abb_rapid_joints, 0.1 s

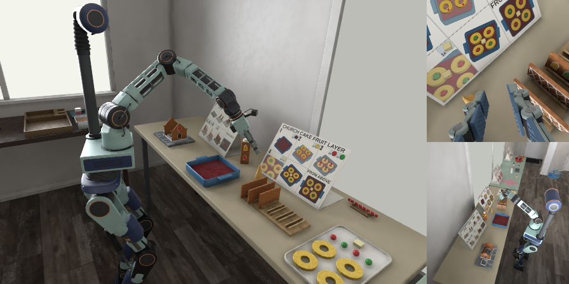R joints -27 50 -66 100 -98 -43 -58, 655 -189 220, 53 -14 -84, -27 -96 -1, 30. Torso joints 385. Base. Camera 111 -1244 731, 28 88 -38, 96 -29 3
MoveAbsJ [-27.2,50.0,-66.1,100.1,-98.2,-43.1,-58.5], vmax, fine, tool0;
g_MoveTo 30.3;
Set_torso [385.1];
Set_base [0.0,0.0,0.0];

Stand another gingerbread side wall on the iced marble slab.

MoveAbsJ [-15.1,49.9,-60.5,96.6,-94.1,-47.8,-74.7], vmax, fine, tool0;
Set_base [-0.1,0.1,0.0];
